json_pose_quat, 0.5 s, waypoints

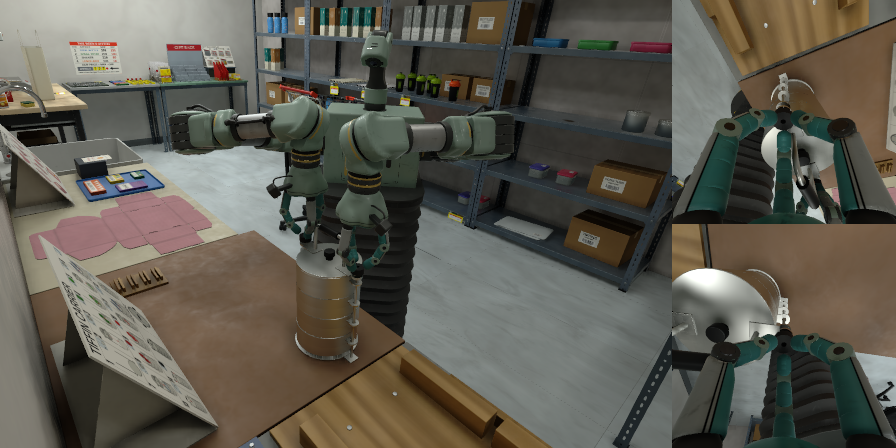R 426 -137 1103, 0 0 -100, -91 -42 0, 19, tips 0 -17 147, 14 9 146, -16 9 147. L 543 -15 1102, 0 0 -100, 82 -58 0, 19, tips 0 17 147, 15 -9 147, -15 -9 147. Base. Camera 1208 -12 1499, -90 -7 -43, -9 100 4
{"right": {"position": [0.426, -0.137, 1.103], "rotation": [0.001, 0.843, -0.538, -0.001], "gripper": 0.019, "thumb": [0.000, -0.017, 0.147], "index": [0.014, 0.009, 0.146], "middle": [-0.016, 0.009, 0.147]}, "left": {"position": [0.543, -0.015, 1.102], "rotation": [0.001, 0.888, 0.460, -0.003], "gripper": 0.019, "thumb": [0.000, 0.017, 0.147], "index": [0.015, -0.009, 0.147], "middle": [-0.015, -0.009, 0.147]}, "base": [0.000, 0.000, 0.000]}

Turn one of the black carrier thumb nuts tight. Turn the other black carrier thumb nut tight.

{"right": {"position": [0.426, -0.136, 1.095], "rotation": [0.001, 0.780, -0.626, -0.001], "index": [0.015, 0.009, 0.146], "middle": [-0.015, 0.009, 0.147]}, "left": {"position": [0.543, -0.015, 1.096], "rotation": [0.000, 0.932, 0.361, -0.003], "index": [0.015, -0.008, 0.147], "middle": [-0.016, -0.010, 0.147]}}
